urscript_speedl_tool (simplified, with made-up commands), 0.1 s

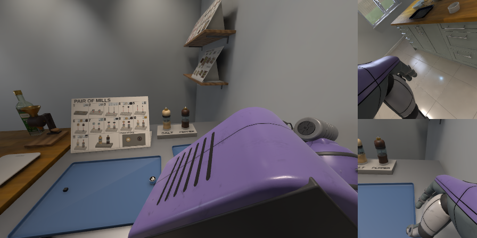R 292 337 448, -50 86 9, 16 -1 99, 23, tips 15 20 125, 15 73 125, 6 44 75, -10 40 66. L -376 217 -499, 0 100 0, 96 0 -29, 96, tips 15 12 123, 21 -106 124, 4 -106 125, -13 -107 122. Base. Head -73 24. Camera 1353, 0 40 92, 100 0 0

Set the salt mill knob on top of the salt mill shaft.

right: speedl(in_tool([-0.122, -0.142, 0.013, 0.06, 0.01, -0.12]), a=5)
right: rq_move(195)
right: set_thumb([0.000, 0.000, 0.000])
right: set_index([0.000, 0.000, 0.000])
right: set_middle([0.000, 0.000, 0.000])
right: set_ring([0.000, 0.000, 0.000])
left: speedl(in_tool([0.000, 0.000, 0.000, 0.00, 0.00, 0.00]), a=5)
left: rq_move(0)
left: set_thumb([0.000, 0.000, 0.000])
left: set_index([0.000, 0.000, 0.000])
left: set_middle([0.000, 0.000, 0.000])
left: set_ring([0.000, 0.000, 0.000])
set_base([0.000, 0.000, 0.00])
set_head([0.00, 0.00])
